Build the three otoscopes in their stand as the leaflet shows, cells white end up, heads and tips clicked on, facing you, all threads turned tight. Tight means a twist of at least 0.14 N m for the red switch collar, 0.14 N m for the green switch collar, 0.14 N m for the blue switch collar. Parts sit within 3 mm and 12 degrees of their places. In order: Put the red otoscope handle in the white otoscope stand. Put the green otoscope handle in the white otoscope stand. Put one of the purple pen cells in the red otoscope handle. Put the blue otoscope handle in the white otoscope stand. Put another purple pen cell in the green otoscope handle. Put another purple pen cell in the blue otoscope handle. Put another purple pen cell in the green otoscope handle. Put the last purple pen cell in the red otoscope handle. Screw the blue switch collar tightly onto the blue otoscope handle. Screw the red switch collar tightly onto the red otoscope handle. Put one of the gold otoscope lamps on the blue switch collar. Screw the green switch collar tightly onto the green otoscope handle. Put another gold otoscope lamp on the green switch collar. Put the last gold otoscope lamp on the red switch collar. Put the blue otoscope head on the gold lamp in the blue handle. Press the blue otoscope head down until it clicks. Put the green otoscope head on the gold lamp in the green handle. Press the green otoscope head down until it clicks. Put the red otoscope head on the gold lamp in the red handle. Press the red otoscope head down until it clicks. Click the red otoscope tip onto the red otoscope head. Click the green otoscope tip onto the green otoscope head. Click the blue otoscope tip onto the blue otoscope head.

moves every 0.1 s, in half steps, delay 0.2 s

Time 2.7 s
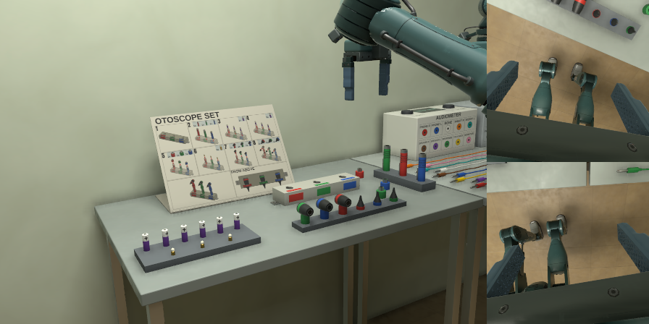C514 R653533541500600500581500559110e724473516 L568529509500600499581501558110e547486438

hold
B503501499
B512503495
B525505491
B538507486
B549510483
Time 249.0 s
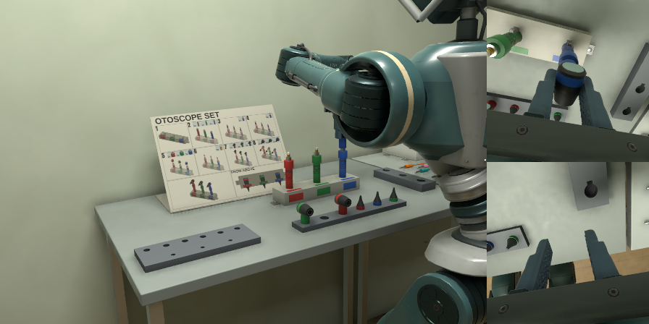C514 R623574570500600500590500544040e697528571 L572569589500600501589499545027e528509527

L502496501498500499500
L502502501
L500510500
L498516499
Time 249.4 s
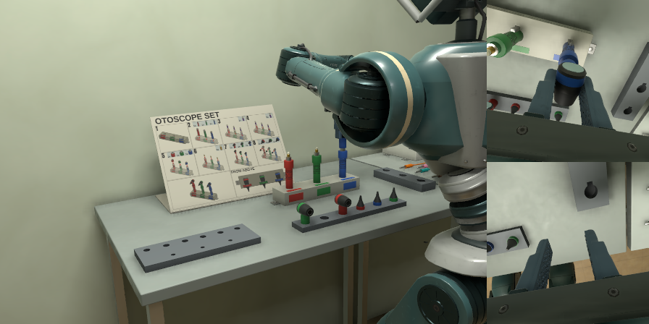C514 R623574571500600500590500544040e697528571 L573568589500600500589500545027e528509527

L497524498
hold
hold
hold
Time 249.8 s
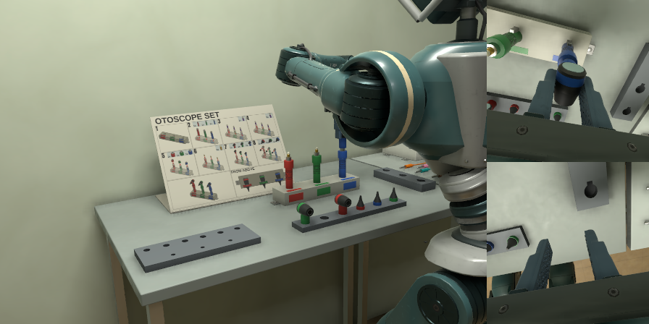C514 R623574570500600500590500544040e697528571 L572569589500600501589500545027e528509527

L500514497
L501506498
L501500498
L501498498499500502500
L500502500
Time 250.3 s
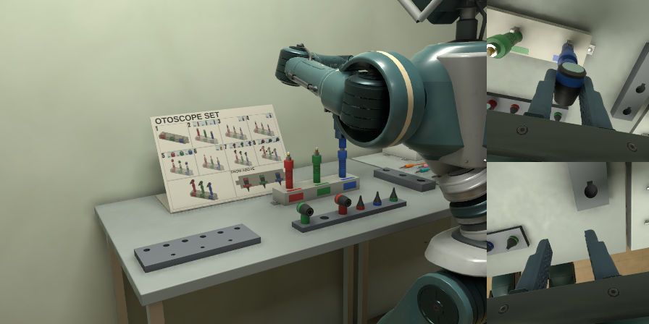C514 R623574571500600500590500544040e697528571 L572569589500600501589500545027e527509527

L500508500
L498516499
L497524498
hold
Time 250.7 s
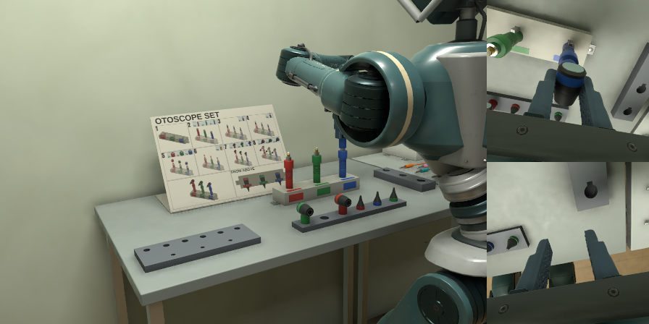C514 R623574571500600500590500544040e697528571 L572569589499600500589501545027e528509527

hold
hold
L500508497
L500490497
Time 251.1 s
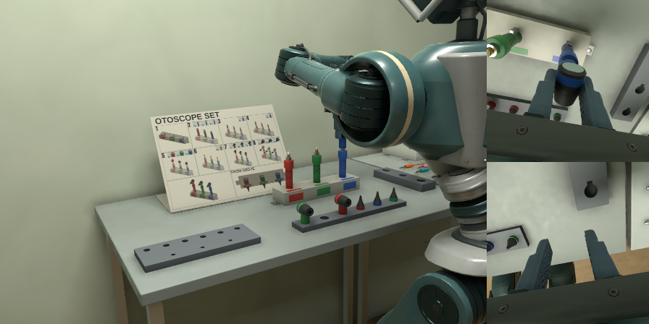C514 R623574570500600500590500544040e697528571 L572569589500600502589499545027e527509527

L500474500
L502464501
L503476500
L500492500
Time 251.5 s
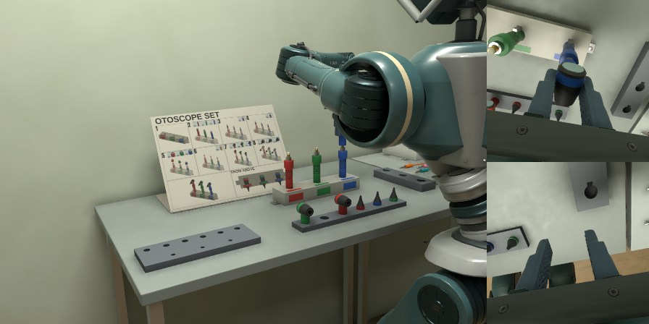C514 R623574571500600500590500544040e697528571 L572565589499600500589501545027e528508527

hold
hold
hold
L500508500498500499500
L500516500
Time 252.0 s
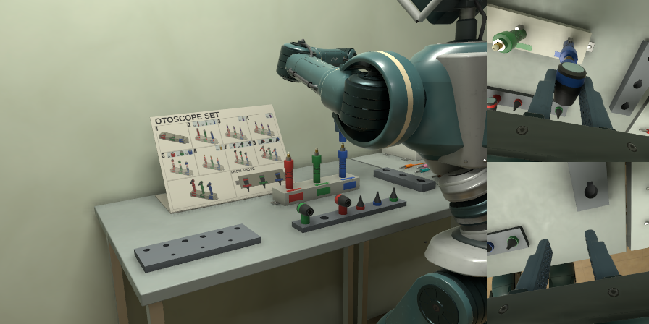C514 R623574571500600500590500544040e697528571 L572563589499600500589501545027e528507527

L500520503
L500520503
L500516500501500498500
L500514500
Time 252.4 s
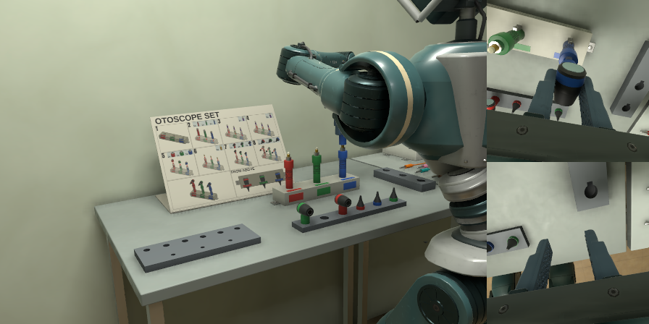C514 R623574571500600500590500544040e697528571 L573566589500600499589500545027e528508527

L498512499
L500512500
L498518499
L498522499e498502499
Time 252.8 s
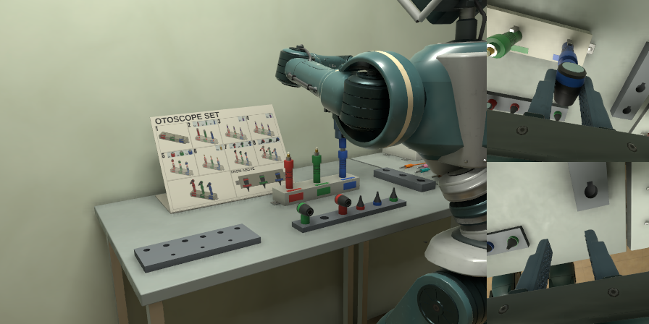C514 R623574571500600500590500544040e697528571 L572569589501600500589499545027e528510528

L498522499
hold
hold
L498514499
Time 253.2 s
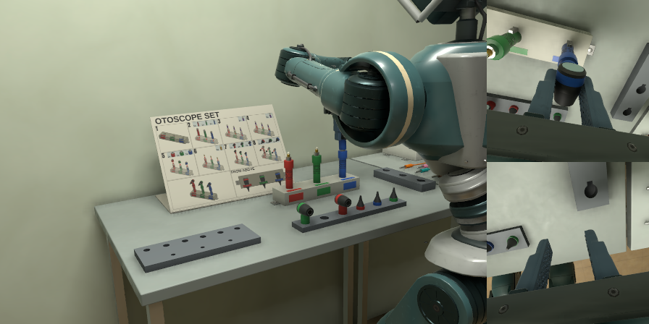C514 R623574570500600500590500544040e697528571 L572570589501600501589499545027e527509527

hold
hold
L498514499497500500512
hold
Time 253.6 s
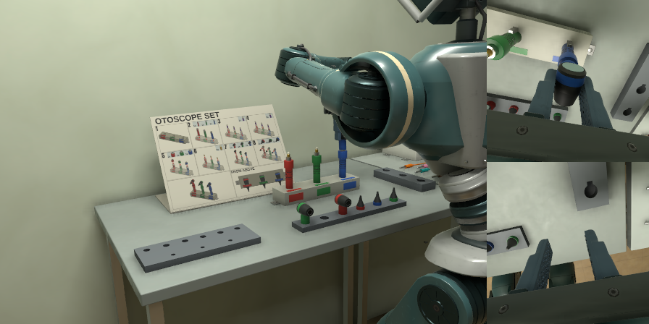C514 R623574571500600500590500544040e697528571 L572570589501600501589499545027e527509527

hold
hold
L501498498
L500488500
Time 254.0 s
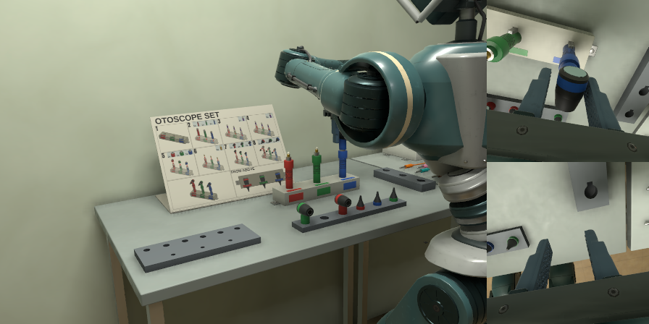C514 R623574571500600500590500544040e697528572 L572572589501600500589500545039e527510528

L500476503
L500466503
L500464503
L499466502
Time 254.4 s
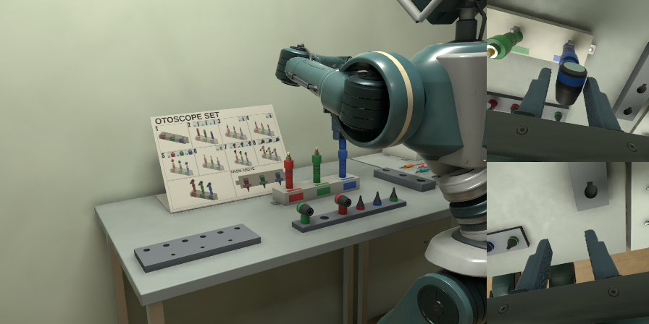C514 R623574571500600500590500544040e697528571 L572569589501600499589500545039e528509527

L500472500
L500482500
hold
hold
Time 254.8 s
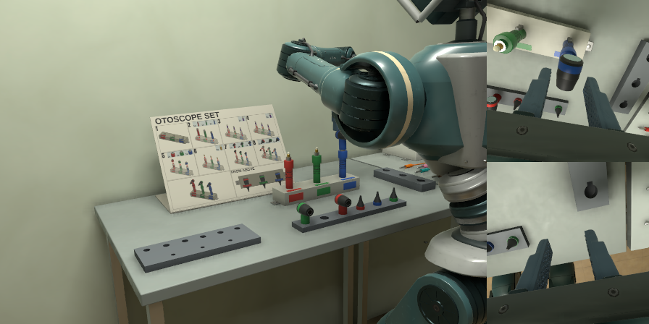C514 R623574571500600500590500544040e697528571 L572562589501600500589500545039e529506527

L500502500500500500473
hold
hold
hold
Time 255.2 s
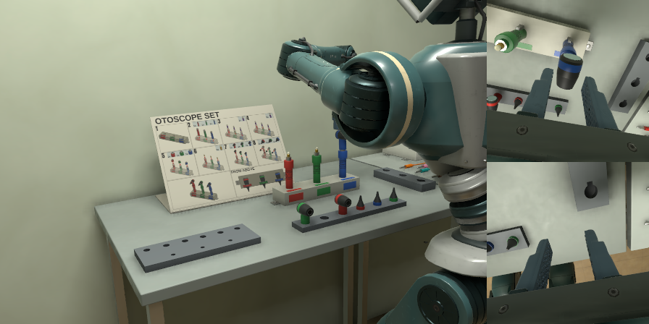C514 R623574571500600500590500544040e697528571 L572562589501600500589500545031e529506527

hold
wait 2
L499510502
L497524500
L496530499
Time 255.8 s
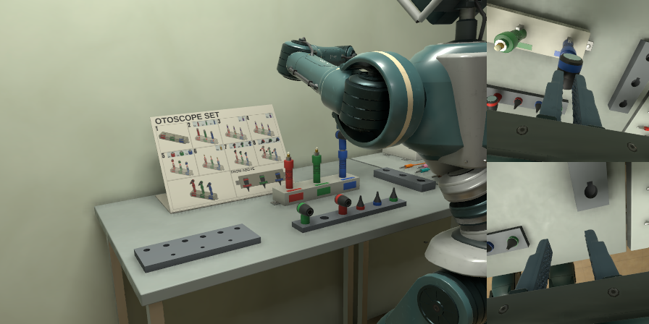C514 R623574571500600500590500544040e697528571 L572562589501600500589500545012e529506527

L497534498
L495546496
L494550498
L494550498
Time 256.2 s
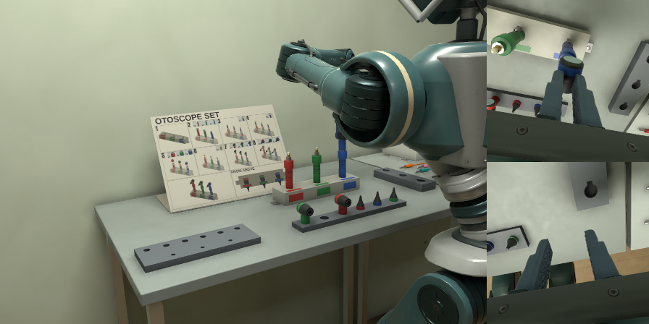C514 R623574570500600500590500544040e697528571 L572565589501600501589499545013e528507527

R499502504500500500500 L494548498
L498530499
L500512500
L502506501
